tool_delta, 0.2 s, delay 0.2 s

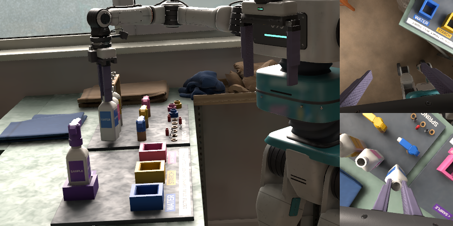R -237 438 1793, 0 100 0, 46 0 -89, 25. L 209 277 1241, 0 100 0, -57 0 82, 128. Base. Camera 610, -2 27 96, 100 6 0

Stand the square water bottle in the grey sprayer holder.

R487565464500500497495 L500500500 B500500500
